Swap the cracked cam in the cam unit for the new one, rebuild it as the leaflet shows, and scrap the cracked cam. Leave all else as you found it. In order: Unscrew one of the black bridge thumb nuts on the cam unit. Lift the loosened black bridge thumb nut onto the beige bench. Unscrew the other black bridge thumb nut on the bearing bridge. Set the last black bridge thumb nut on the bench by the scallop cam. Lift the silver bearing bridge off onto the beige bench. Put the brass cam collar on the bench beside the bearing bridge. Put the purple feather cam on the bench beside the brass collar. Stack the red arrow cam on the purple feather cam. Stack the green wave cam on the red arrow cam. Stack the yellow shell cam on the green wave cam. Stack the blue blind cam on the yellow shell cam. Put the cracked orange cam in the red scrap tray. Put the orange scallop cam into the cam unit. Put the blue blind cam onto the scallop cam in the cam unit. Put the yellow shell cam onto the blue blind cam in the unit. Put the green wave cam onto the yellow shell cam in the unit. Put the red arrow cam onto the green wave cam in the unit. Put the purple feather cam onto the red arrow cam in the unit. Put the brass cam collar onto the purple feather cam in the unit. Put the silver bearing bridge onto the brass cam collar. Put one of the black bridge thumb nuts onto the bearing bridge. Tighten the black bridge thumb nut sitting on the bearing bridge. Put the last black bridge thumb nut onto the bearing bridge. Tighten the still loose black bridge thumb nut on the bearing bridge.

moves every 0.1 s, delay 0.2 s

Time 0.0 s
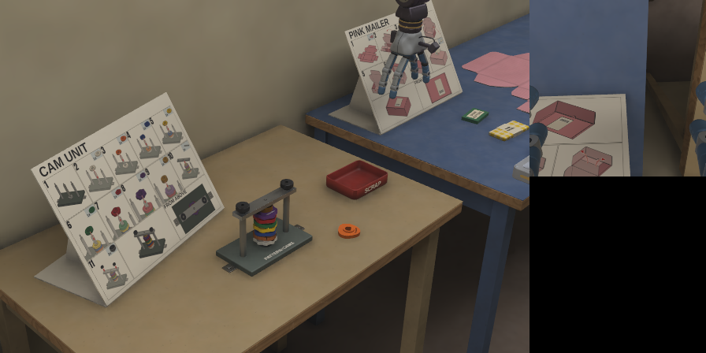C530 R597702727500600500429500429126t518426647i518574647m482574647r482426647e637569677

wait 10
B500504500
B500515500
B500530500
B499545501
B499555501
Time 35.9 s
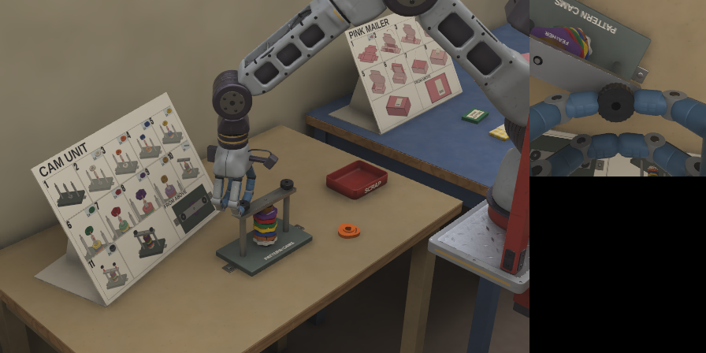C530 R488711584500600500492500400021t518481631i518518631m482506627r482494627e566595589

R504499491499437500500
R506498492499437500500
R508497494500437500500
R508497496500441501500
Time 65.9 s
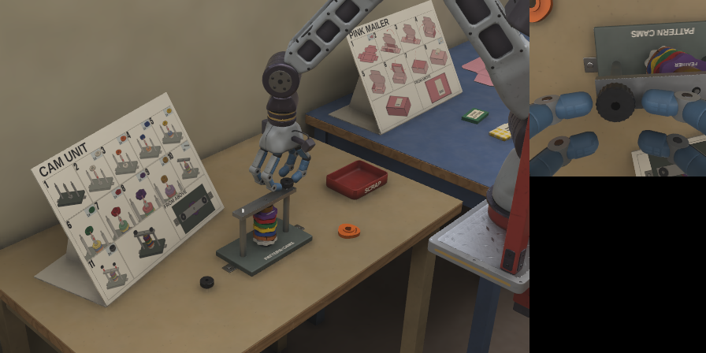C530 R513711612500600500415500448035t518474630i518525631m482524630r482475630e581583602

R510500499500562500500
R510500497500563500500
R508500495500563500500
R507500493500563500500
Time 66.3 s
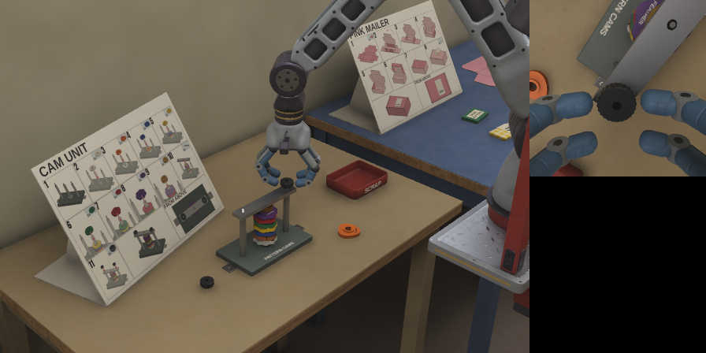C530 R518711612500600500410500544034t518475630i518525631m482525630r482475630e583581602

R505500492500563499500
R503500491500563499500
R502500491500563500500
R500500491500563500500
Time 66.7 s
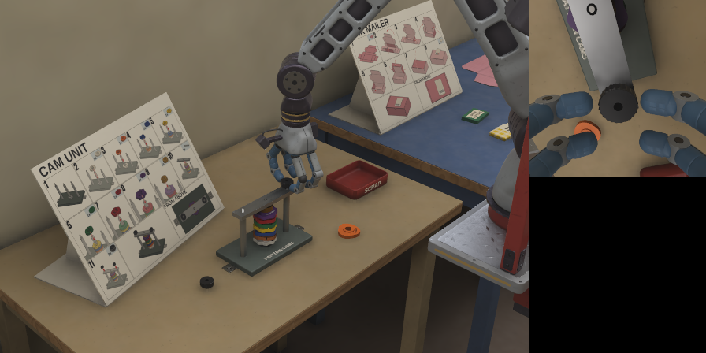C530 R520711609500600500468500595034t518475630i518525631m482525630r482475630e585580600

R498500491500563500500
R495500491500563499500
R494500493500563499500t500502500i500498500m500498500r500502500
R492500495500563500500t500506500i500495500m500495500r500505500
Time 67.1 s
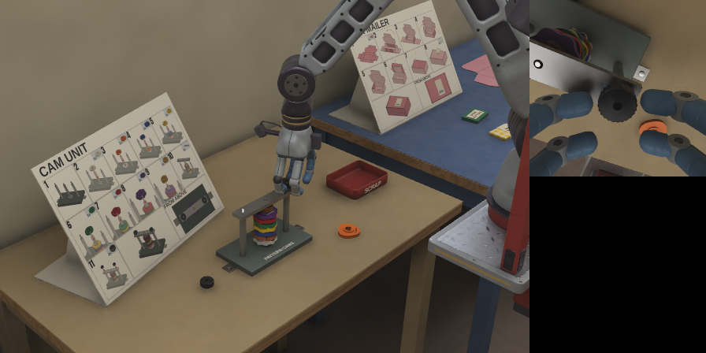C530 R519711605500600500563500578034t518475630i518525631m482525630r482475630e584580598

R491500496501559500500t500509500i500491500m500492500r500508500
R494500498501538500500t500510500i500489500m500490500r500510500
R498500499500515500500t501500500i500500499m500495500r500505500
R500500500t501495500i500500499m500495500r500505500
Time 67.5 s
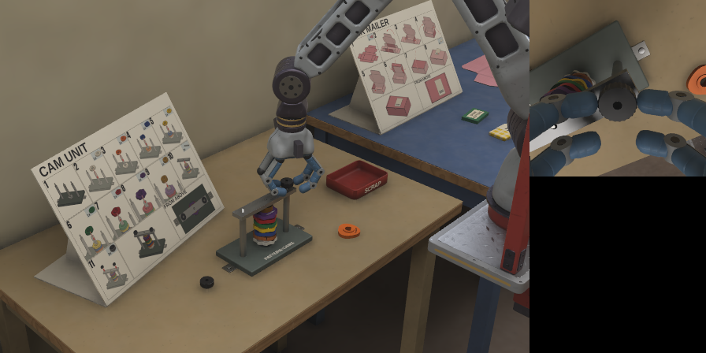C530 R516711603500600500599500512023t518481631i518520632m482518631r482482631e583582597

Rt500500498i500494497m500498499r500502499
Rt500505497i500488495m500492496r500508496
Rt500510495i500482491m500488492r500512492
R501500500500486500500t500507497i500486494m500492495r500508495
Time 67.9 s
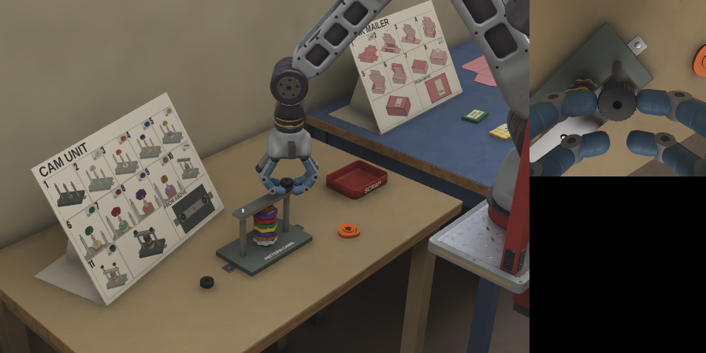C530 R516711603500600500600500510024t518479630i518519631m482513629r482487629e583582598

R505499501500463500500t500507496i500486493m500495497r500505497
R507499503500445500500t500508496i500484492m500496498r500504498
R507500505500437500500
R506500507500436500500
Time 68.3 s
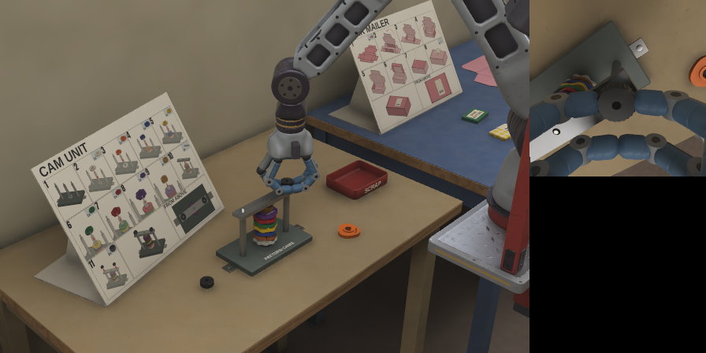C530 R518711604500600500586500551022t519481630i518518630m482507626r482493625e584581598

R504499508500436500500
R502499509500436500500
R500499510499436500500
R498499509499436500500
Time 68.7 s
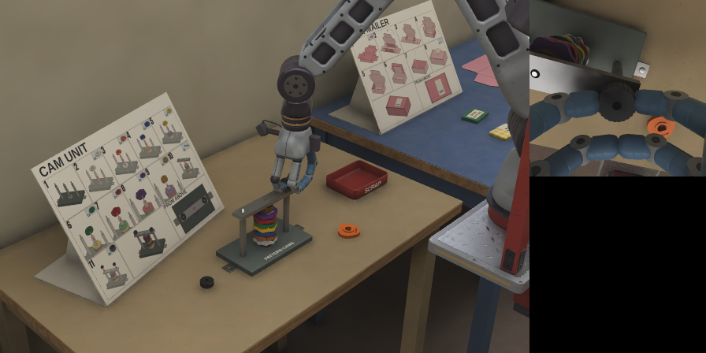C530 R520711607500600500525500597022t519481630i518519630m482507626r482493626e585580599

R496500508500436500500
R494500507500436501500
R493499506500436500500
R491499504500436500500
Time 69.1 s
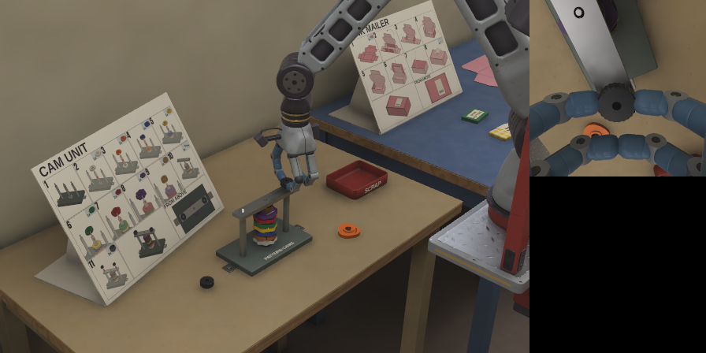C530 R519711611500600500440500580022t519481630i518518630m482507626r482493626e584581601

R490500502500436500500
R490499500500436500500
R491499498500436500500
R491500496500437500500
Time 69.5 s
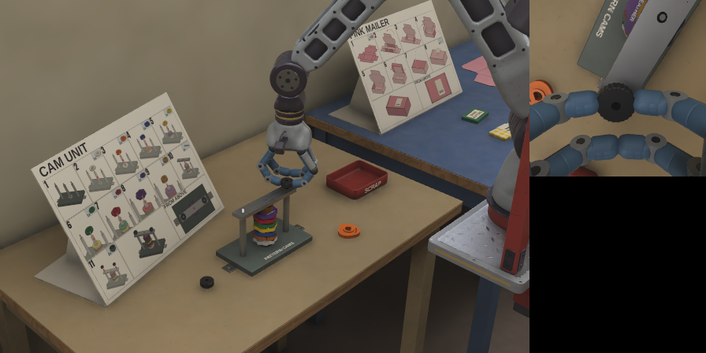C530 R515711612500600500400500503022t519480630i518518630m482507626r482493626e582582602

R492500494500437500500
R494500492500437500500
R495499492499437500500
R497499491499437500500
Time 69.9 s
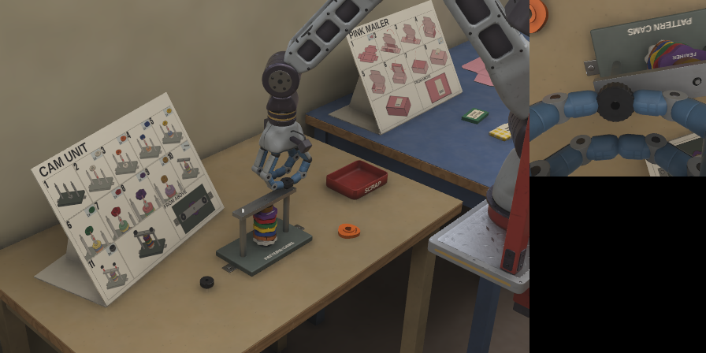C530 R512711610500600500445500416022t519480630i518518630m482507626r482493626e580584601

R499500490500437500500
R502500490500437500500
R504498491500437500500
R506497493499437500500
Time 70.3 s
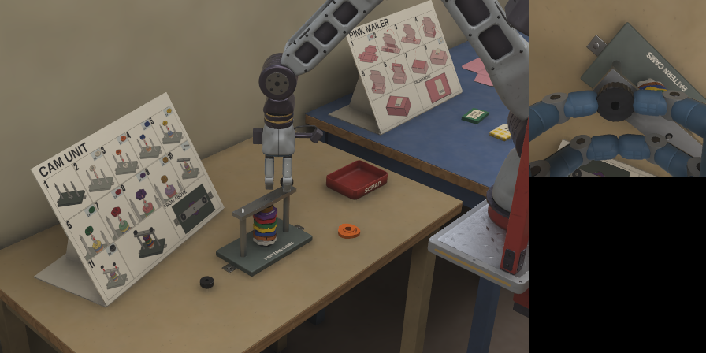C530 R511711607500600500520500402022t519480630i518518630m482507626r482493626e580584599

R507497494499437500500
R506499496500450500500
R503499498500474501500
hold
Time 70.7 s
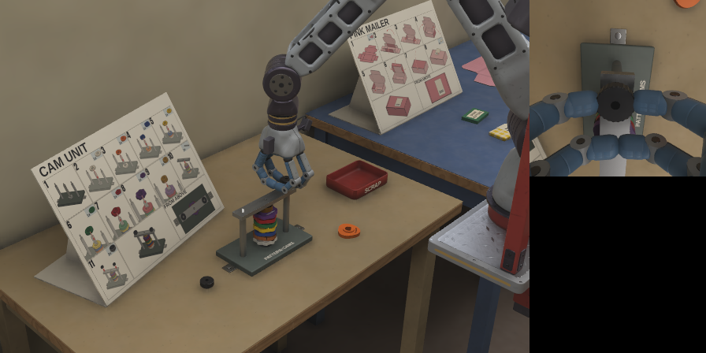C530 R514710604500600500591500459022t519480630i518518630m482507626r482493626e582582598

hold
hold
R500497500
R501494501500503500500
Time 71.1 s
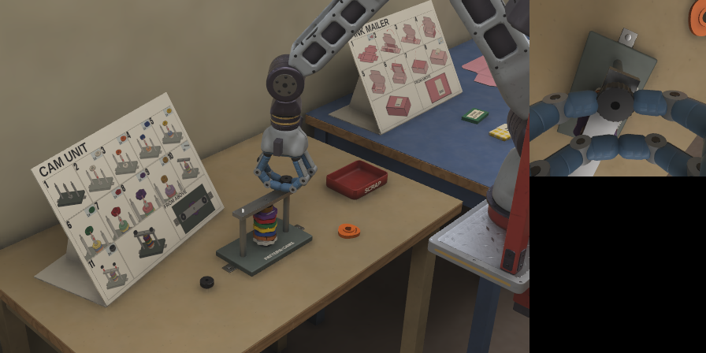C530 R514710604500600500594500465022t519480630i518518630m482507626r482493626e582582598

R505491507500516500500
R510490514500531499500
R515494521500543499500
R517500524500548499500
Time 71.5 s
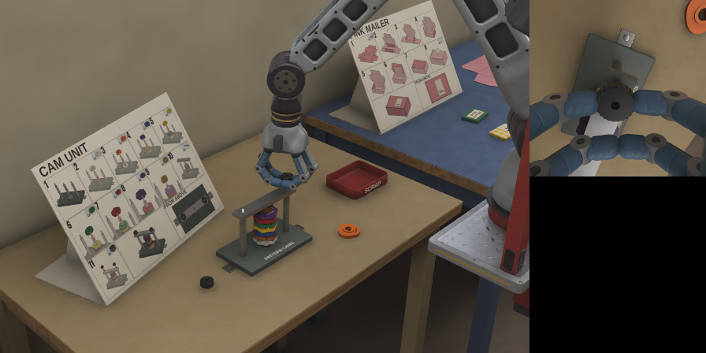C530 R516707606500600500584500446022t519480630i518518630m482507626r482493626e585580599

R518506525500549500500
R518510525501549500500
R517513525501550500500
R516516523500550499500
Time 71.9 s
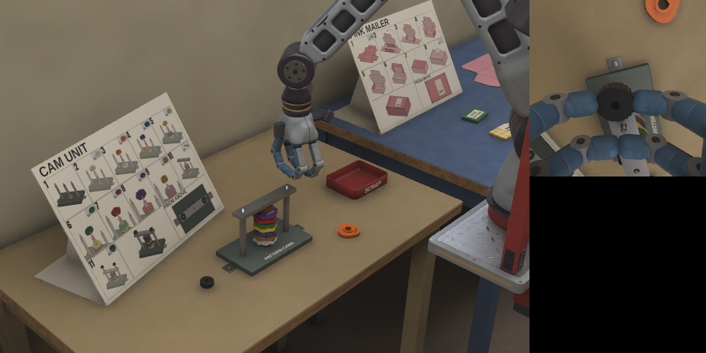C530 R522708615500600499538500408022t519480630i518518630m482507626r482493626e588578603

R515519521500550499500
R514522519501550500500
R513525517501550500500
R511526515500550500500
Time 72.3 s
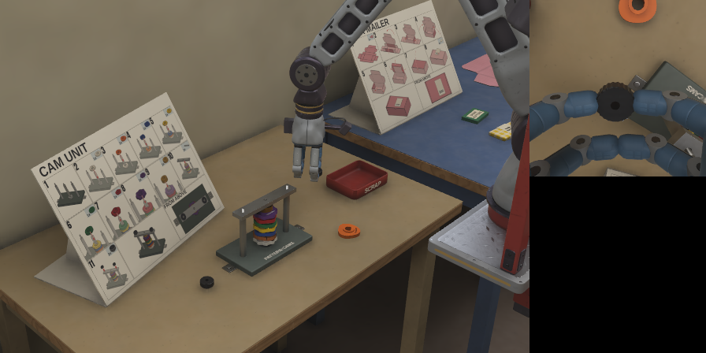C530 R529716625500600500460500408022t519480630i518518630m482507626r482493626e587580609

R508529512500550500500i501486493
R507530510500550500500
R506531508501550500500
R505530505501549500500
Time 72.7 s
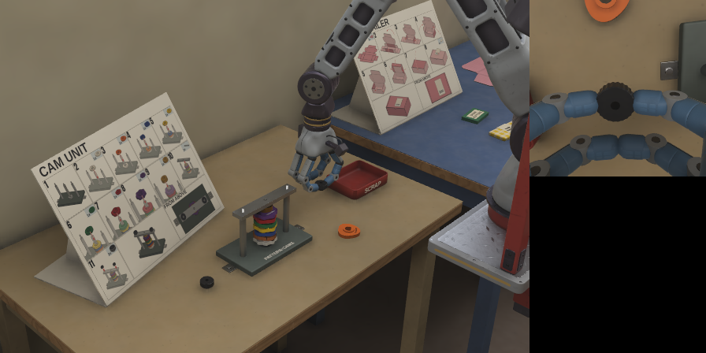C530 R533726630500600500414500449022t519480630i518518630m482507626r482493626e581585614

R502528502500544500500
R501524502500536500500
R500518501500522500500
R500512500t500506497i501489495m500497499r500503499
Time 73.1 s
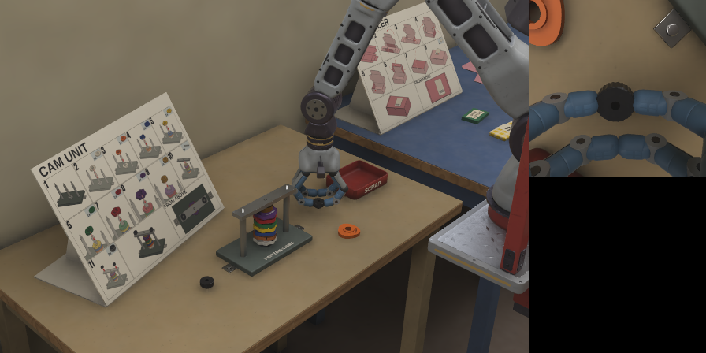C530 R534738632500600500401500513022t519480630i518518630m482507626r482493626e574592618

R500507500t500502499i500496499m500499500r500501500
Rt500499500i500500501m500501500r500499500
Ri500501500
Rm500501500r500499500
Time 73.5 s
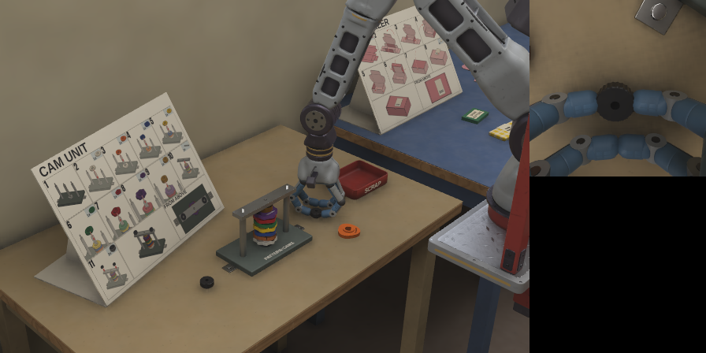C530 R534743632500600500403500525023t519479630i518518631m482507626r482493626e571594619

Rt500499500i500501500m500501500r500499500
Rt500497500i500503500m500503500r500497500
Rt500494500i500507500m500510502r500490502
Rt500494500i500508499m500514503r500486503
